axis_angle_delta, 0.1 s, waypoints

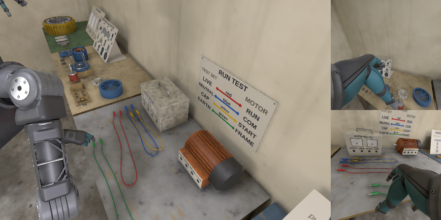R 222 -152 86, 42 11 -90, 25 -97 0, 54, tips 15 -3 124, 15 91 124, 6 43 75, -10 41 66. L 574 318 561, 20 -47 -86, -98 -2 -22, 96, tips 15 12 123, 21 -106 124, 4 -106 125, -13 -107 122. Base. Camera -310 -702 840, 73 20 -65, 26 -96 0

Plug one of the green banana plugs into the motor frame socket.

right position: 1.1 -0.2 -1.5; rotation: -0.04 0.02 1.00 8.3; gripper: 3.9; thumb: 0.0 1.1 -0.6; index: 0.0 -1.3 -1.6; middle: 0.0 0.1 0.0; ring: 0.0 0.0 0.0
left position: 0.0 0.0 0.0
base: 0.0 0.0 0.0
